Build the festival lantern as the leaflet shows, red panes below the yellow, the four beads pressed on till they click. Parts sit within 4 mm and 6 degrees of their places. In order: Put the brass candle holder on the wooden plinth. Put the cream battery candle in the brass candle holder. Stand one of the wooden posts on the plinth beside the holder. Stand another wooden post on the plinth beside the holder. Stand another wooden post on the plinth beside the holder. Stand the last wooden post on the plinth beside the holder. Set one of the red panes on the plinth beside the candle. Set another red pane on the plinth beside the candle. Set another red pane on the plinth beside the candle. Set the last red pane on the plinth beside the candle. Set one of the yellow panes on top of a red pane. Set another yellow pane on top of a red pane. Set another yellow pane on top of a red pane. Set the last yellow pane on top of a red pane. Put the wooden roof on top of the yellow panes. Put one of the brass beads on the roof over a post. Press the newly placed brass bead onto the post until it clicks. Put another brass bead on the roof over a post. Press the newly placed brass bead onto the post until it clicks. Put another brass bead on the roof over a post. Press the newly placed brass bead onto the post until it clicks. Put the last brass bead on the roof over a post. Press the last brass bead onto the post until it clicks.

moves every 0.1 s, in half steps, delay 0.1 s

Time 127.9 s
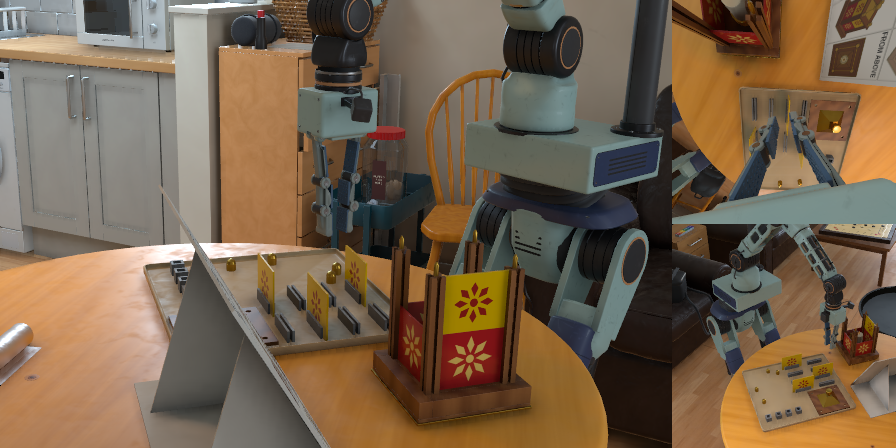C517 R502591549500600501416501446022e552468596

R482558522500532500500
R486554513500528500500
R495544506499520502500
R498532504
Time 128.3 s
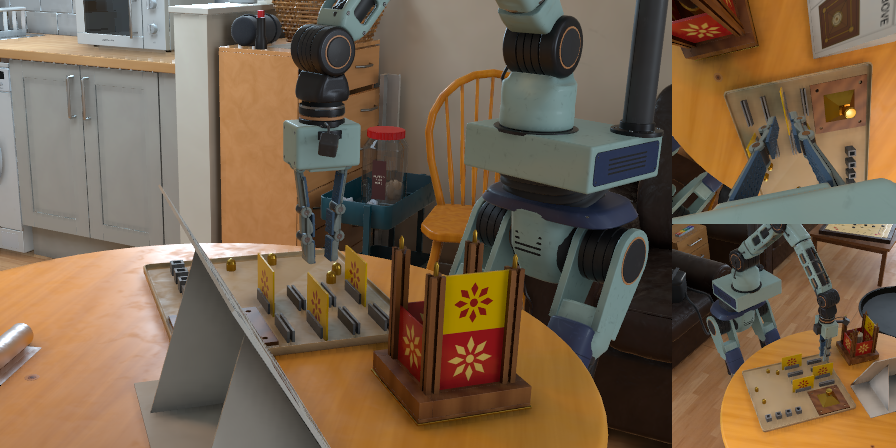C517 R499603553501600501406501467022e548473592

R500516500500502500500
hold
hold
hold
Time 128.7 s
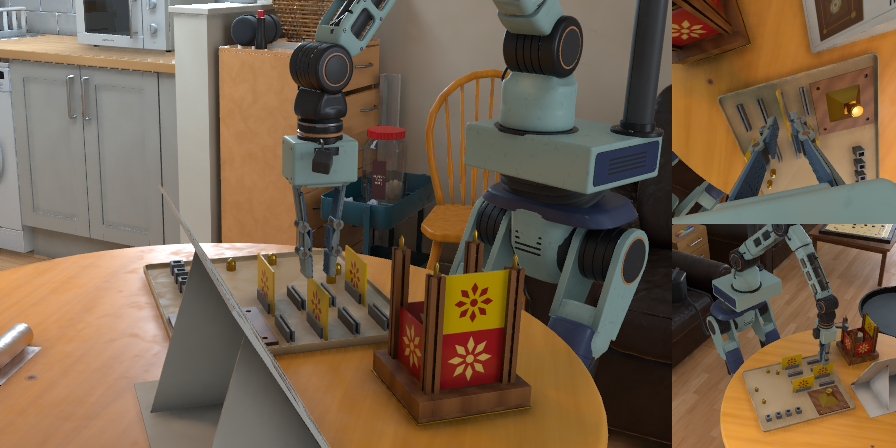C517 R498606553501600501405501469022e547474592

R500516500
R500534500
R500542500
R500536500
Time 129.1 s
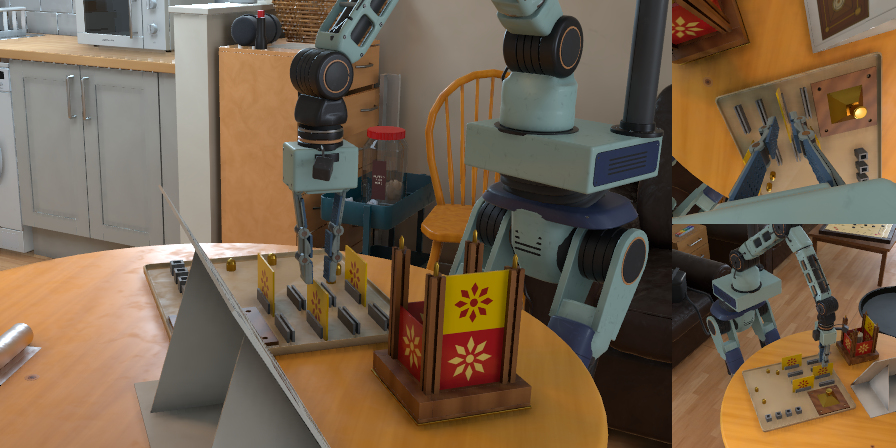C517 R499610553501600501405501469022e545478590

R500522500
hold
hold
R500498500499500502478
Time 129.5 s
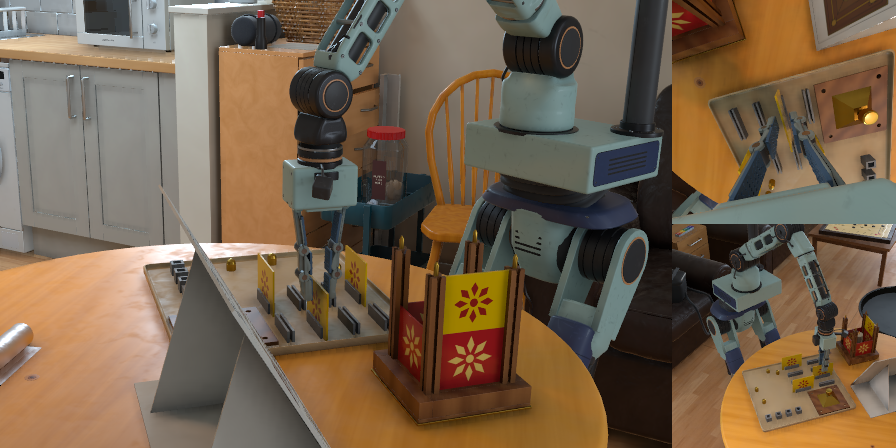C517 R499614553501600501405501469022e544479589

hold
hold
hold
hold
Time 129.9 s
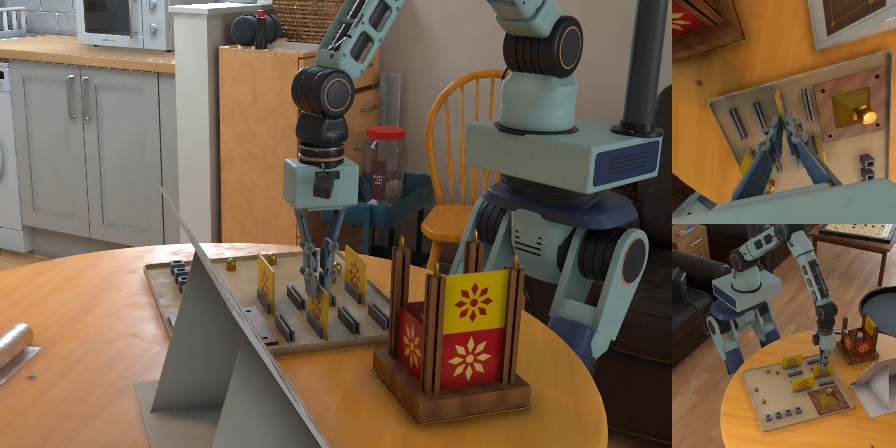C517 R499614553500600500405500469002e544479589

hold
hold
hold
R500476500
R500450500
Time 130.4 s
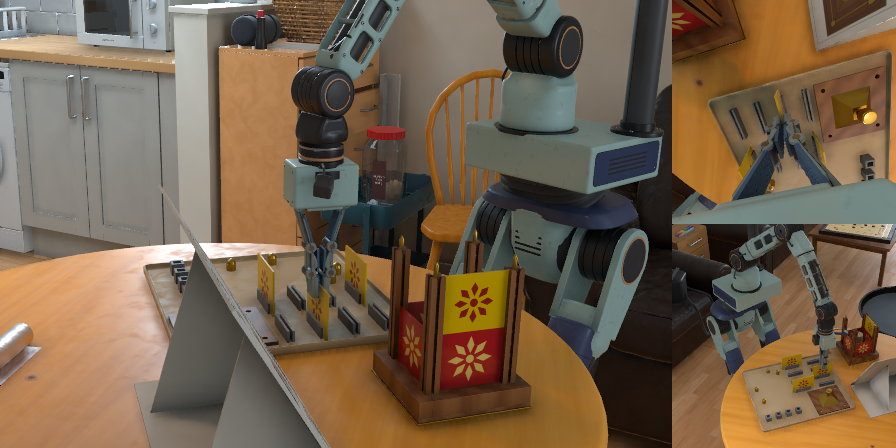C517 R499613553500600500405500469002e545478590

R500434500
R504432497
R511420492501500498500
R521406486499500497500
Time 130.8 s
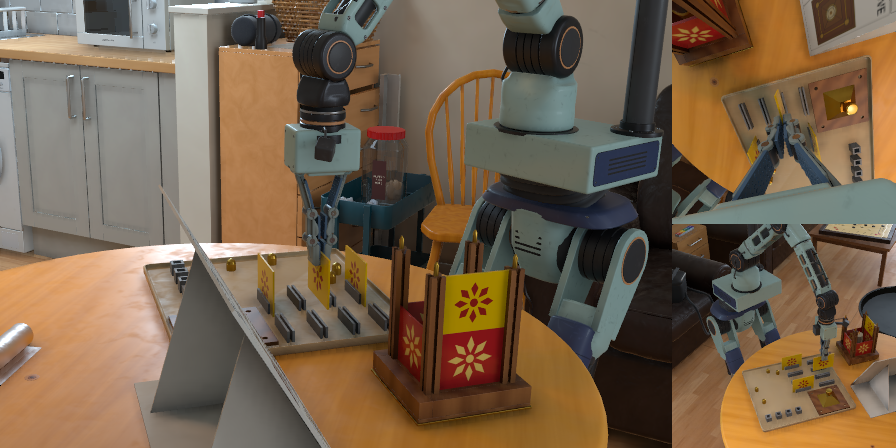C517 R499597552500600500405500469002e551470595

R531402478e547458522
R541408472498500499500e550462516
R551414461498500499500
R559422458
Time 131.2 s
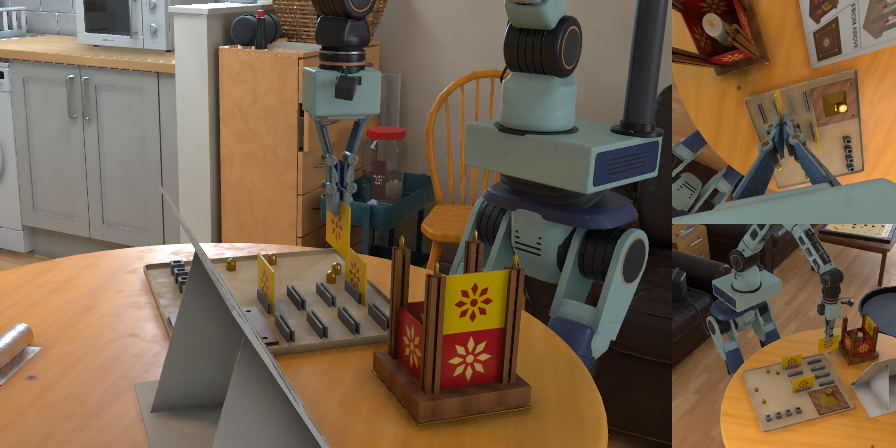C517 R508577546500600498405500469002e561461599

R564432454499500497500
R569436448
R575442446496500498500
R577452445
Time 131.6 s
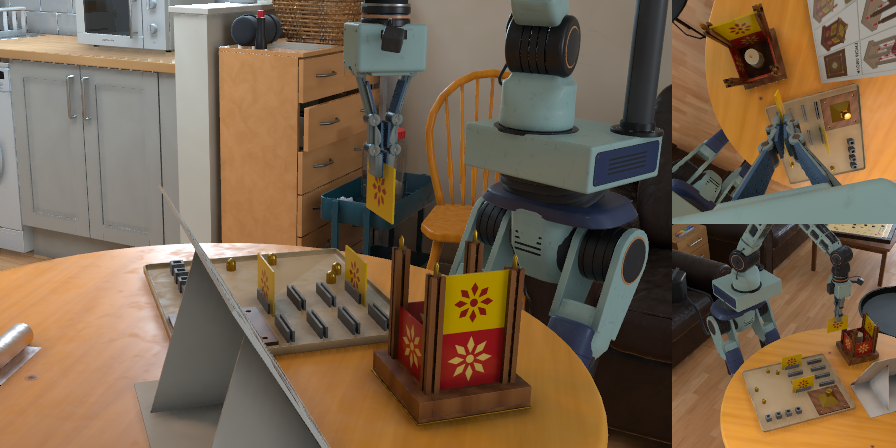C517 R523562536501600497405500469002e570456602

R578458443
R582466441498500499500
R585478438496500498500
R582492441
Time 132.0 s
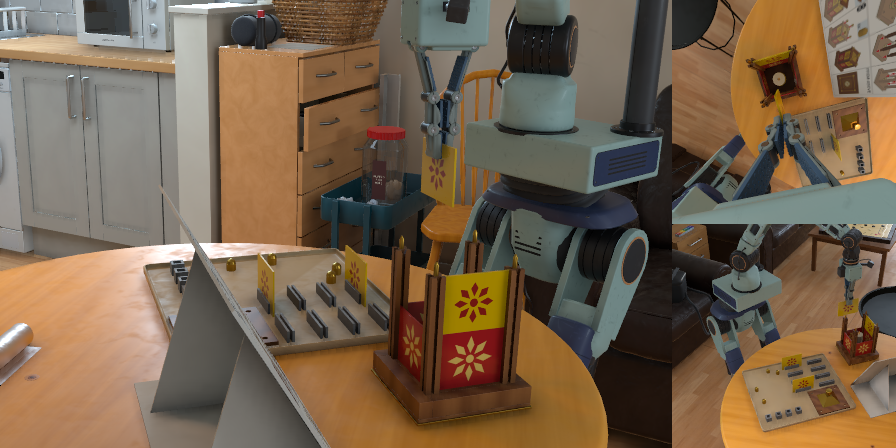C517 R541555523501600495405500469002e576455600

R571514449
R556532461499500497500
R531538478496500498500
R512534490
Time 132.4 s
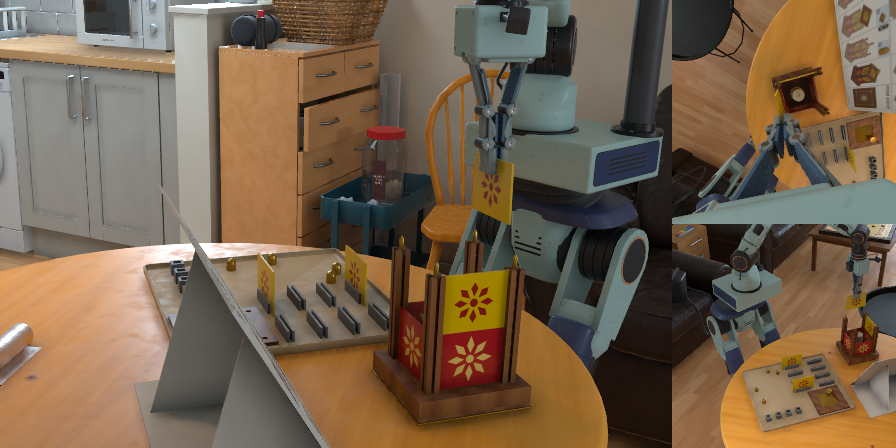C517 R553560514502600495405500469002e579458595

R503520499
hold
hold
hold
hold
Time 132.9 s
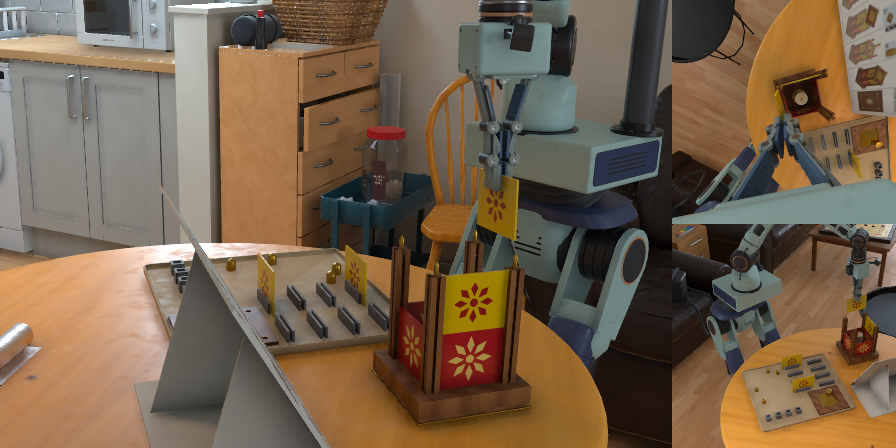C517 R553563514502600494405500469002e579458594

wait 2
R500510500
R499518502
R499524502
R500522500
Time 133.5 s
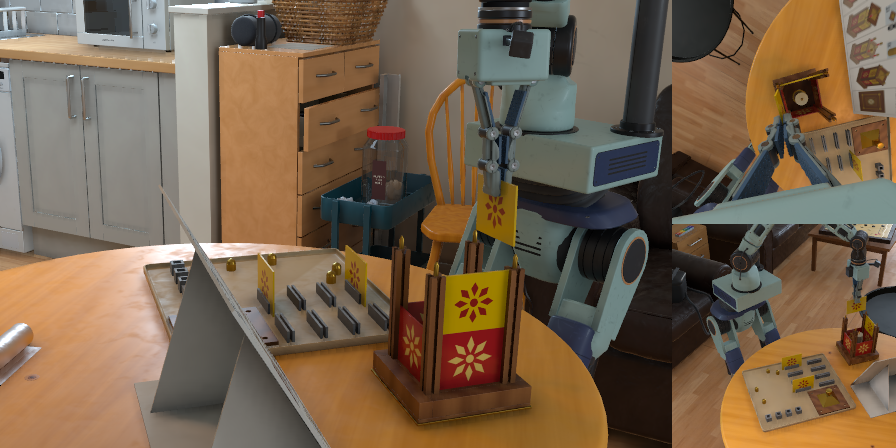C517 R553566514502600494405500469002e578459593

R500522500
R500522500
R500522500
R500520500
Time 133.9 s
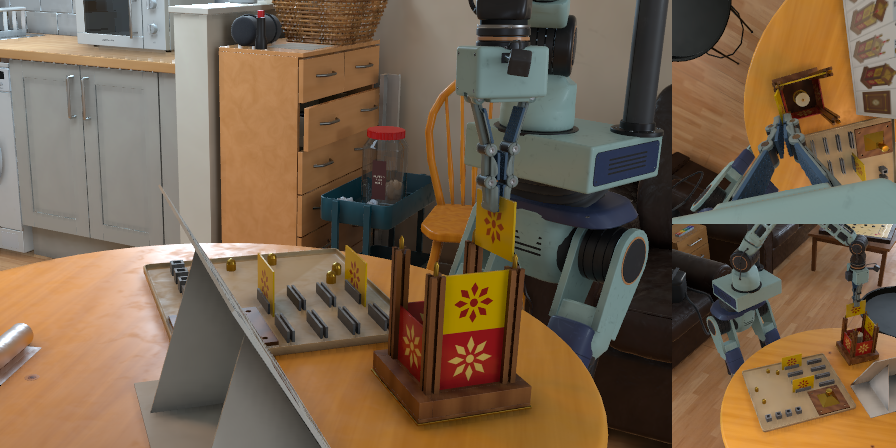C517 R553571514502600494405500469002e577460592

R499512502
hold
hold
hold
R500506496504500502500
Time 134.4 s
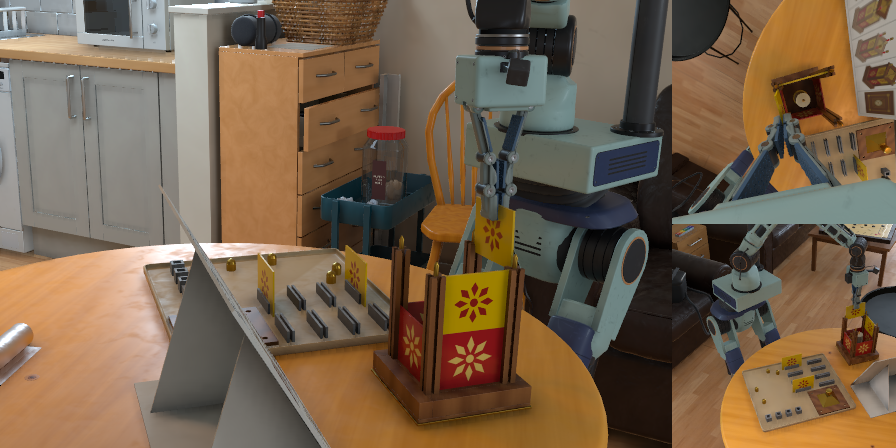C517 R553572514502600494405500469002e577460591

R501512494508500502500
R502516492510500503500
R503518495507500504500
R502532496504500502500e507518477
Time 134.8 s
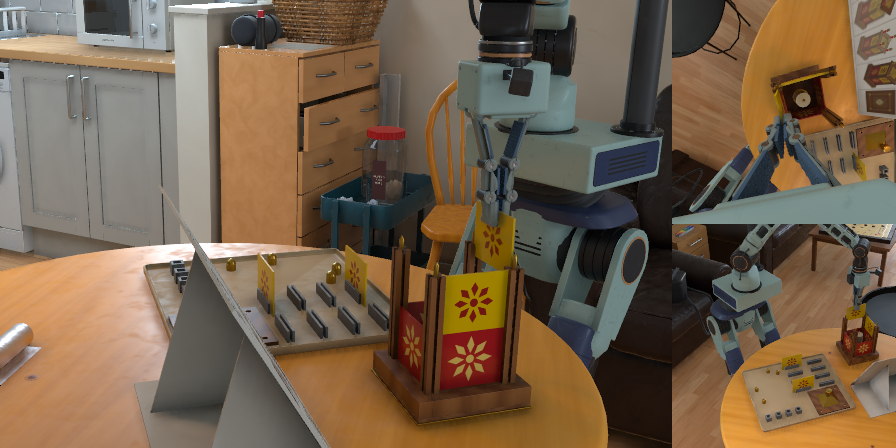C517 R553575513500600499405500469002e578464586

R501548498502500501500
R501552498
R500548500
R499534502
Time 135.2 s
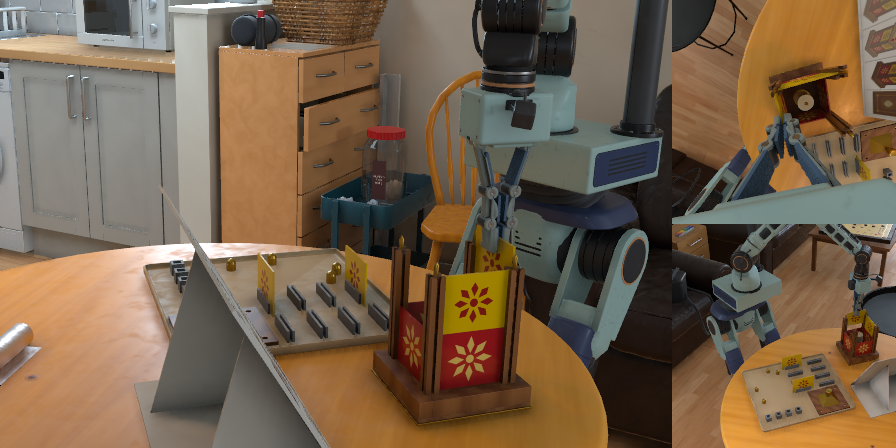C517 R553585513500600501405500469002e578468581

R499524502
hold
R500504500
hold
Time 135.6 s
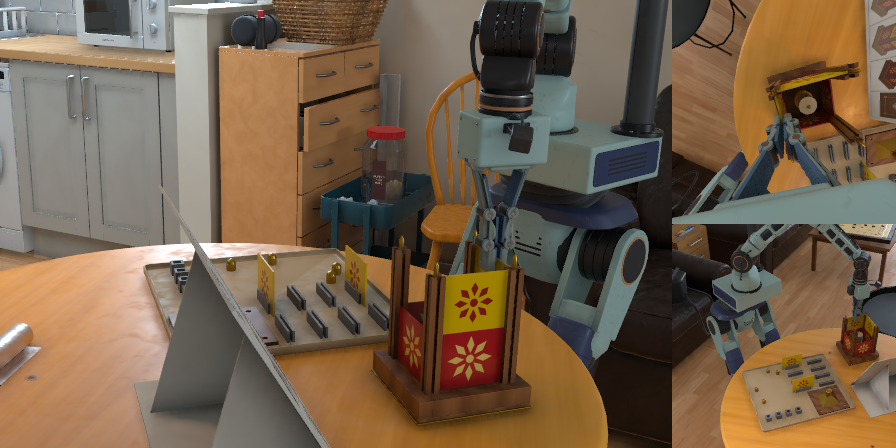C517 R553589513500600501405500469002e577469580

hold
R500500500500500500512
hold
hold
hold
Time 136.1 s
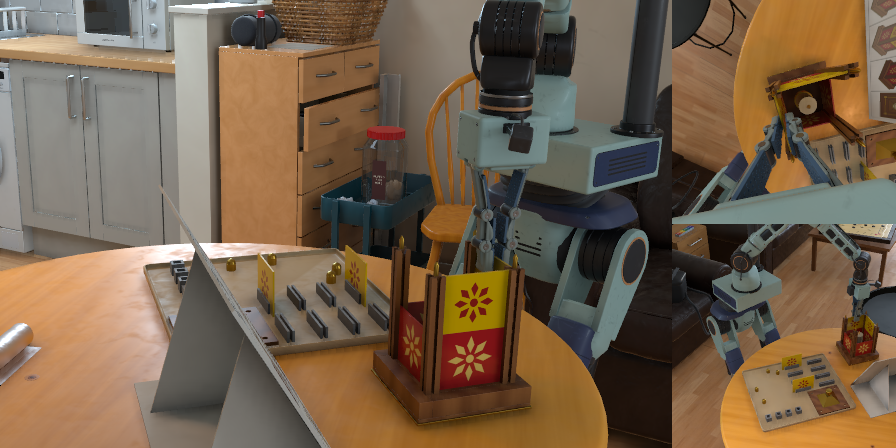C517 R553589513500600501405500469018e577469581

hold
hold
hold
R500478500
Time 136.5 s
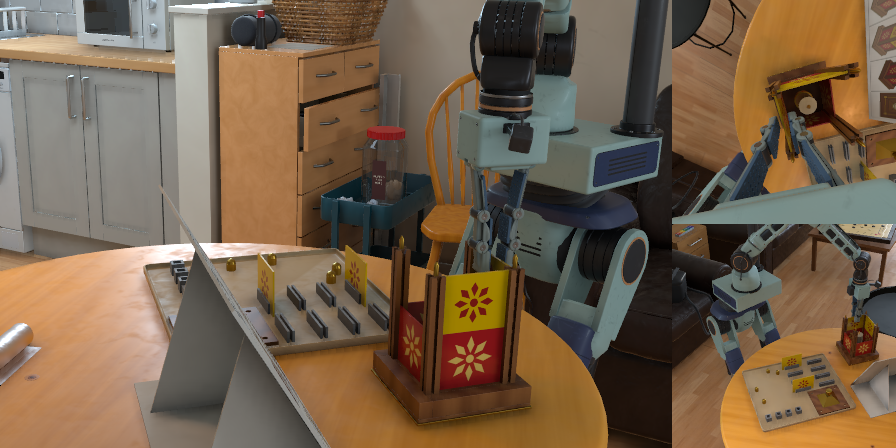C517 R553589513500600501405500469018e577469581

R500454500
R500444500
R499448502
R494452512
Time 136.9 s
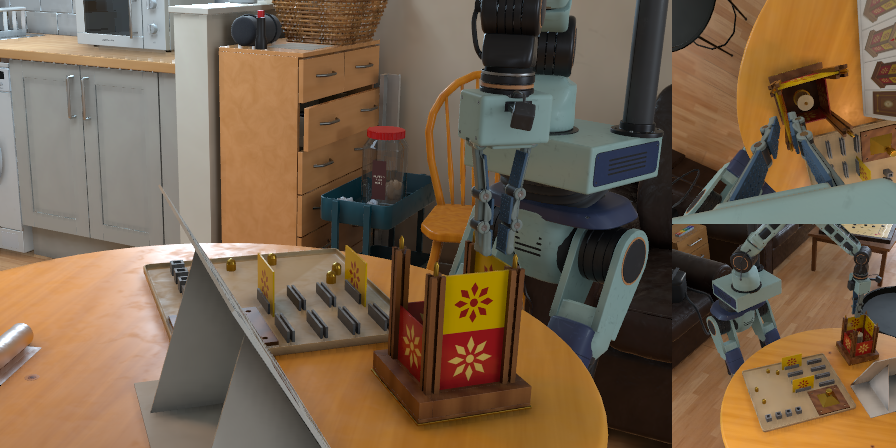C517 R553580513500600500405500469018e578465585

R485460530501500498504
R469474556
R458486577
R452500590
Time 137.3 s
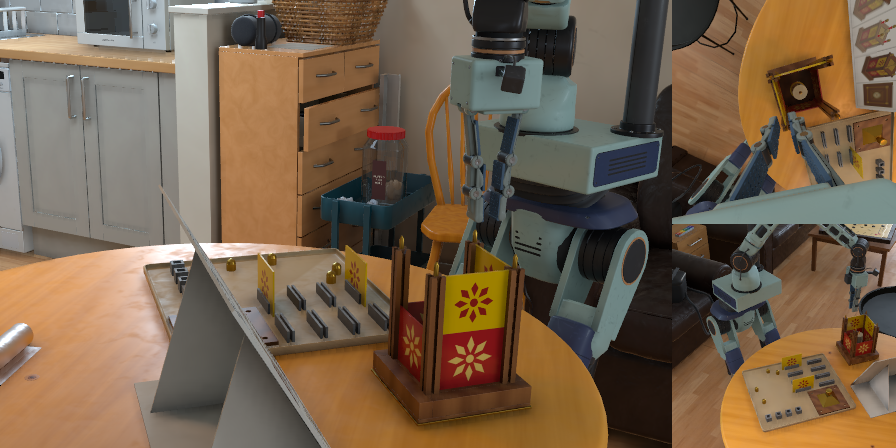C517 R548573522500600500405500469018e577459594

R452510590
R451518592502500501500
R451522592
R452526590
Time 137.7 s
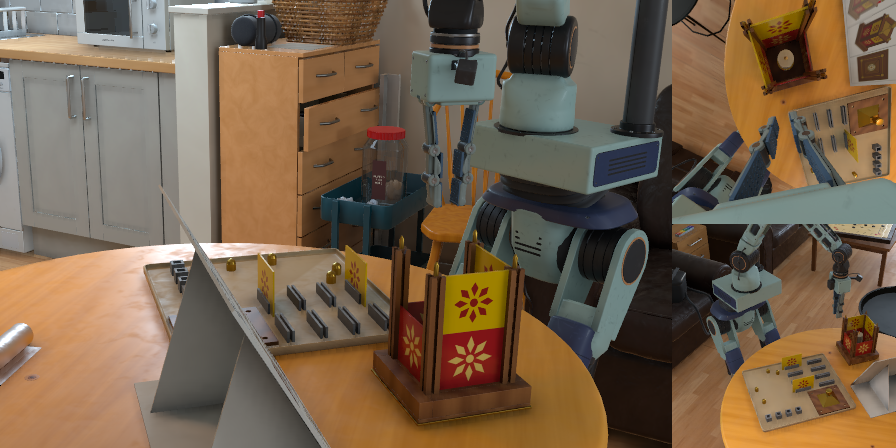C517 R538575542500600500405500469022e575454604

R454530586
R454534586
R454536586
R454540586
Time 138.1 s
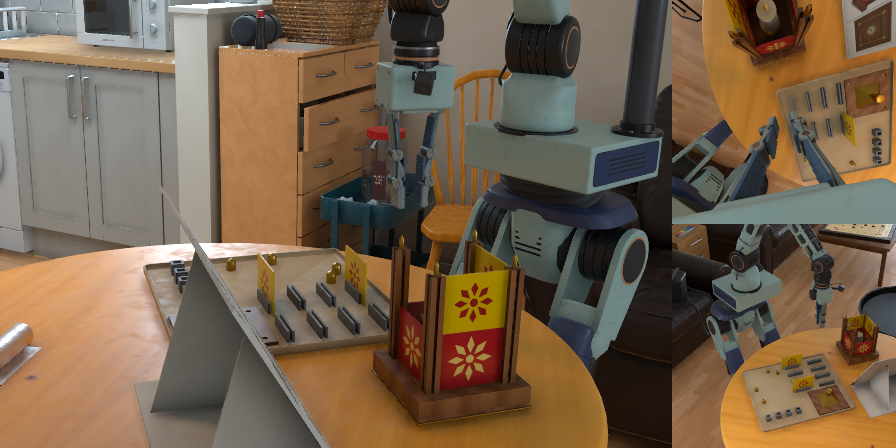C517 R528582561501600500405501469022e570453609

R456544583e475506505
R457550579
R459556576
R465562565
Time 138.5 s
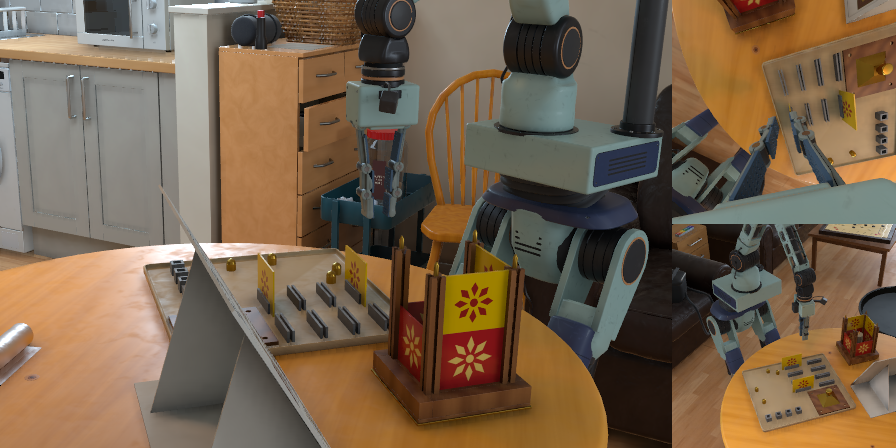C517 R519592578501600500405501469022e563455611

R473562549
R486550527
R495536511
R499520502
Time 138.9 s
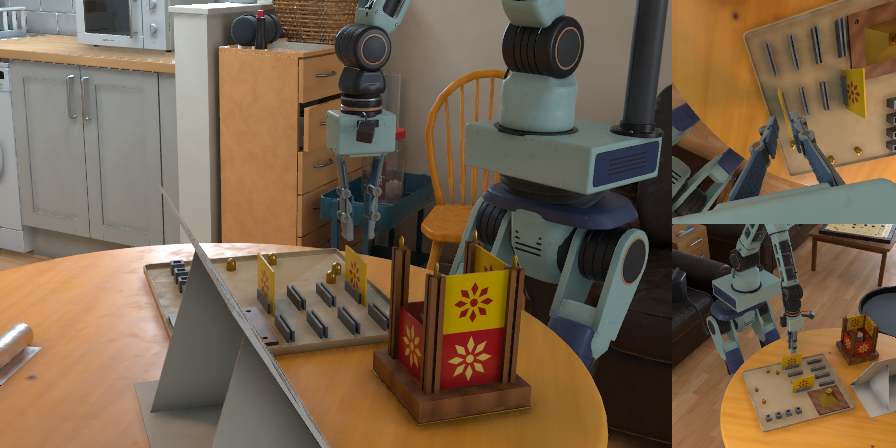C517 R514604587501600500405501469022e554460609

hold
hold
hold
R500518500
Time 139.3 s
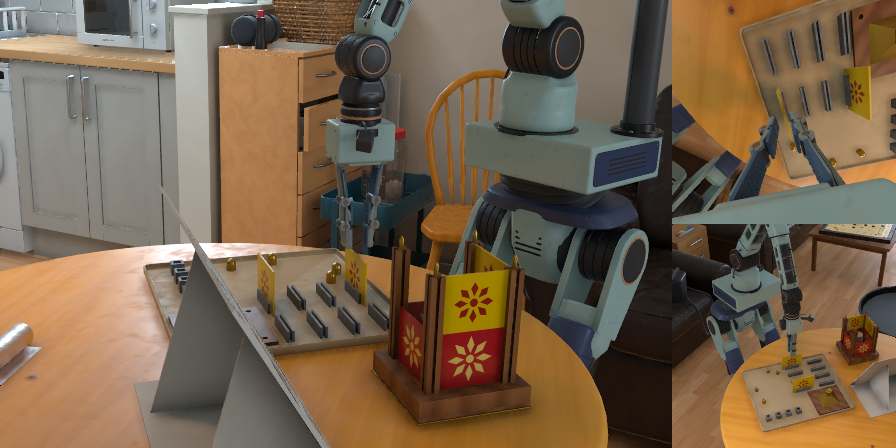C517 R514606587501600500405501469022e553460608

R500536500
R498542499
R498536499
R500520500
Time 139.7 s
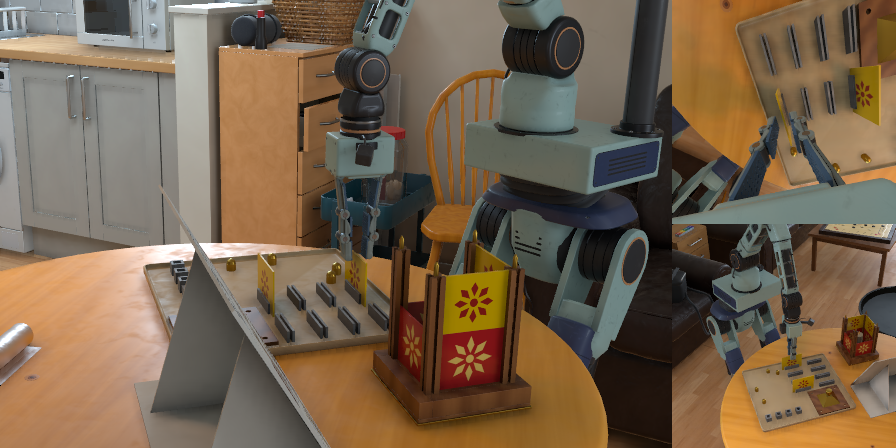C517 R514613587501600501405501469022e548465605

R500506500
R502500501
R502500501500500500478
hold
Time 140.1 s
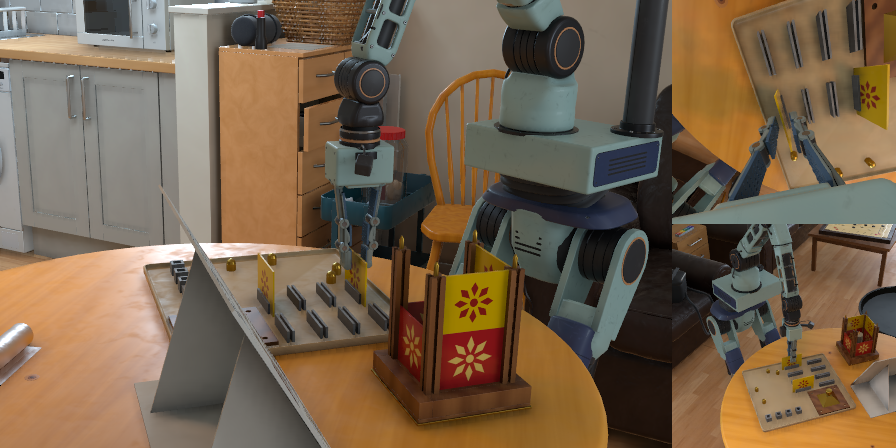C517 R514614587501600500405501469022e548466605

hold
hold
hold
hold
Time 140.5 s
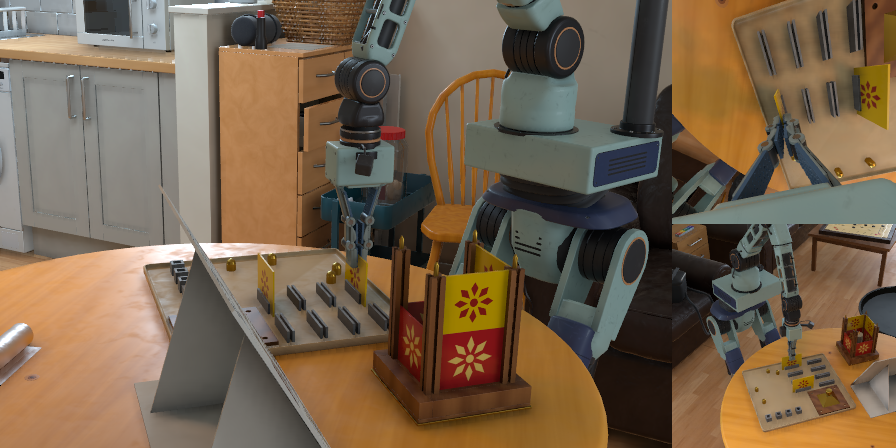C517 R514614587501600500405501469002e548466605

hold
hold
R500478500
R500454500
R501442498
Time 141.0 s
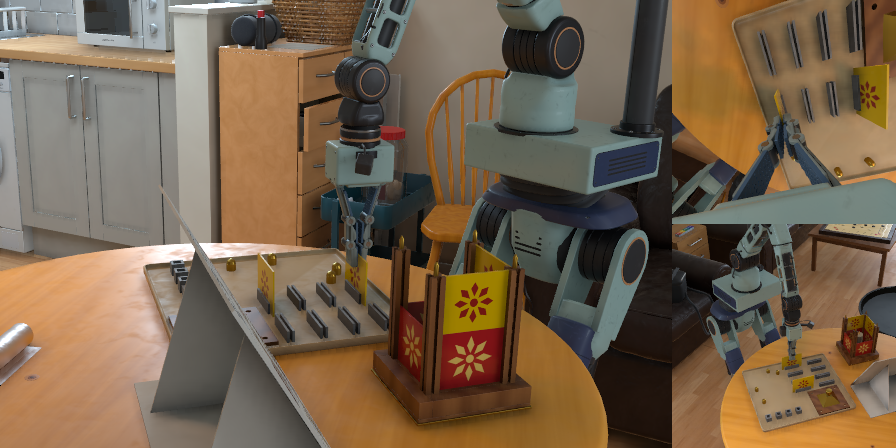C517 R514611587501600500405501469002e551463607

R502440492
R504428475
R507414459498500499500
R510412445
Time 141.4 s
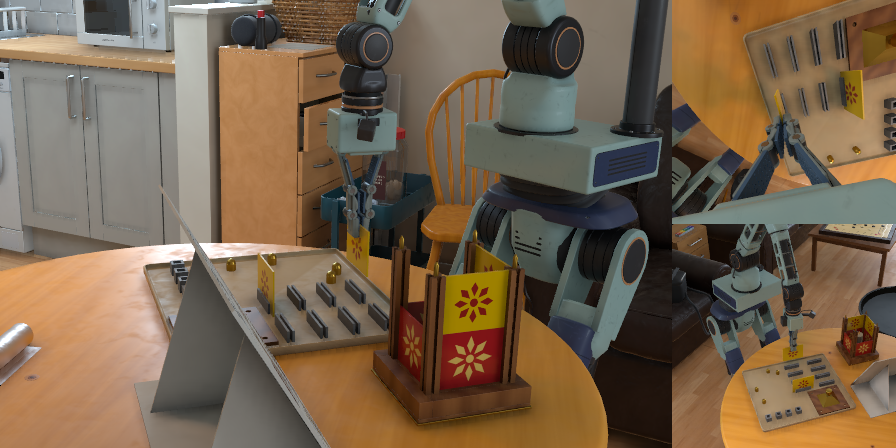C517 R515596583500600500405500469002e561456612

R512418432498500499500
R514426424
R514430420498500499500
R514436415496500498500
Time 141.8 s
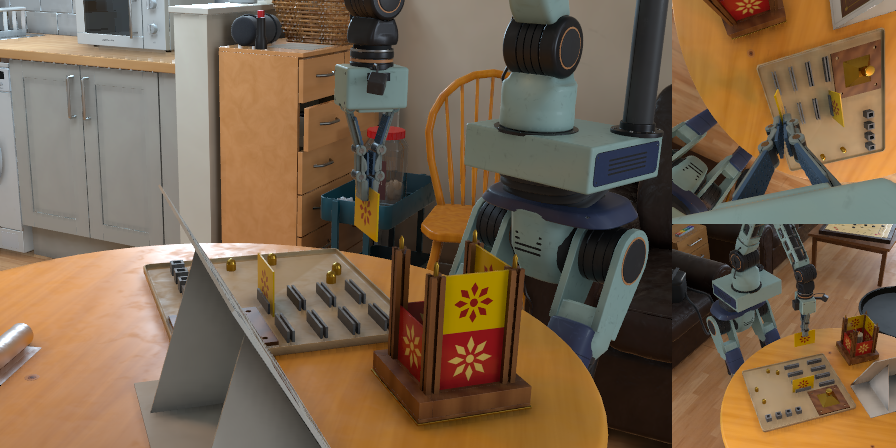C517 R517579569500600499405500469002e569452613

R518440412
R517446410496500498500
R518450408e506510467
R517454405
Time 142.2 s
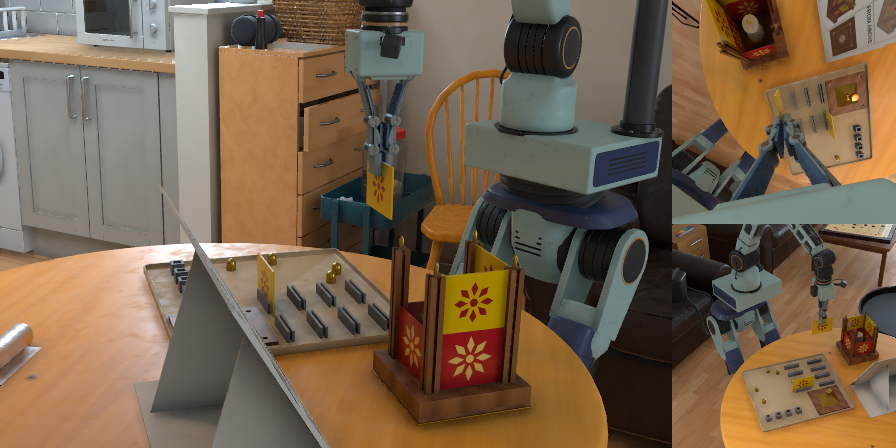C517 R521566550501600498405500469002e571454608

R519456402498500499500
R516462403496500498500
R518468399
R520478396496500500500
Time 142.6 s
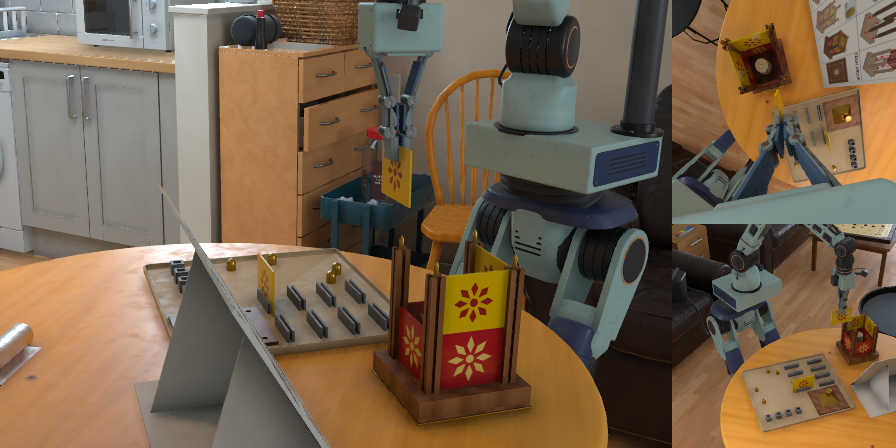C517 R524557529502600497405501469002e569459598

R518492399
R516512416
R511532438
R507538465496500500500
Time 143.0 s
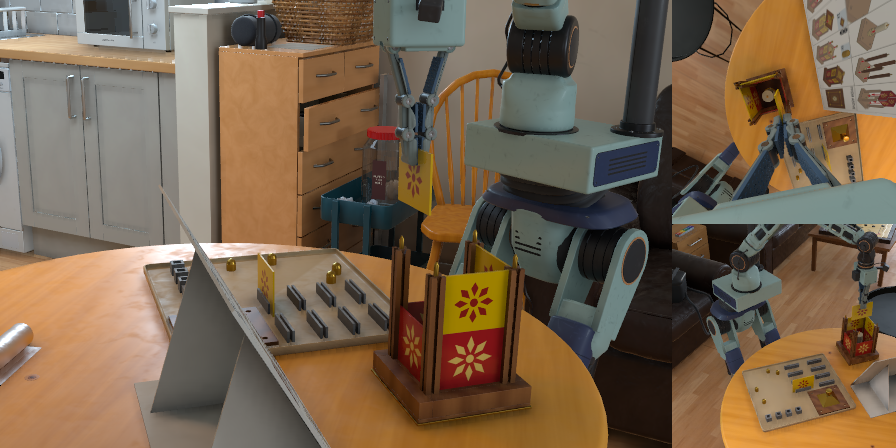C517 R528557509502600496405501469002e567468586

R501536485
R499520497
R499508502
hold
